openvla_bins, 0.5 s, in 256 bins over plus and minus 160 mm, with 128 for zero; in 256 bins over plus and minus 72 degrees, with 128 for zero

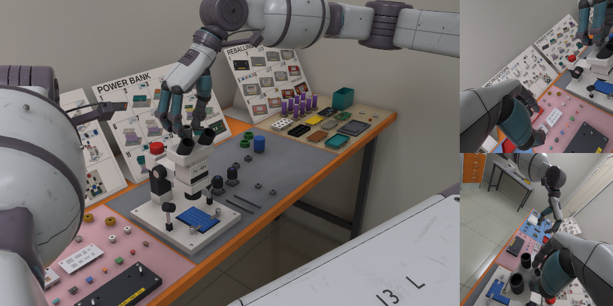R -91 -59 851, -5 87 49, -72 32 -62, 22, tips 21 38 153, 30 80 154, 5 79 154. L -290 78 682, 2 88 47, 49 40 -78, 42, tips 21 -27 153, 30 -89 155, 6 -89 154. Base. Camera 608, -2 -88 -47

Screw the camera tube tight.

128 128 128 128 108 117 4 130 149 121 127 113 124 128 122 126 128 128 128 128 128 128 90 128 128 128 128 128 128 128 128 128 128 128 128
